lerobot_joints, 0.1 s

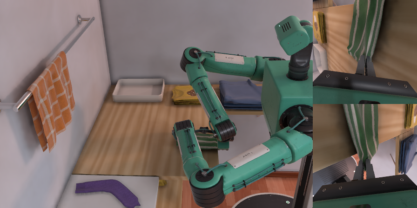R joints 104 -5 -115 116 109 -97 115, 329 -34 840, -1 -64 -76, -1 -76 64, 8. L joints 81 33 -93 113 88 -46 -105, 495 -39 840, -1 -64 -77, 2 77 -64, 4. Torso joints 532. Base. Camera 458 1233 1807, 11 -85 -51, -99 -9 -6
{"right_j1.pos": 103.9, "right_j2.pos": -4.7, "right_j3.pos": -114.6, "right_j4.pos": 116.1, "right_j5.pos": 109.5, "right_j6.pos": -97.3, "right_j7.pos": 114.6, "right_grip.pos": 7, "left_j1.pos": 80.7, "left_j2.pos": 33.4, "left_j3.pos": -93.3, "left_j4.pos": 113.0, "left_j5.pos": 88.4, "left_j6.pos": -46.3, "left_j7.pos": -105.0, "left_grip.pos": 4, "t1.pos": 531.7, "forward.pos": 0.0, "left.pos": 0.0, "turn_left.pos": 0.0}

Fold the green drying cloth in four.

{"right_j1.pos": 102.3, "right_j2.pos": -7.7, "right_j3.pos": -116.1, "right_j4.pos": 112.7, "right_j5.pos": 109.7, "right_j6.pos": -97.9, "right_j7.pos": 114.2, "right_grip.pos": 4, "left_j1.pos": 78.0, "left_j2.pos": 35.7, "left_j3.pos": -93.1, "left_j4.pos": 113.1, "left_j5.pos": 88.9, "left_j6.pos": -43.7, "left_j7.pos": -108.7, "left_grip.pos": 0, "t1.pos": 530.9, "forward.pos": 0.0, "left.pos": 0.0, "turn_left.pos": 0.0}
